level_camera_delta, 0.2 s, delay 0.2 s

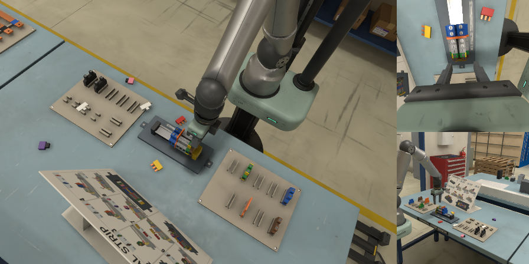R 91 726 406, 0 100 0, 52 0 86, 51. Base. Camera 840, 10 86 50, 99 -12 0

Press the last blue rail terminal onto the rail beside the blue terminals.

R592499454500500500500
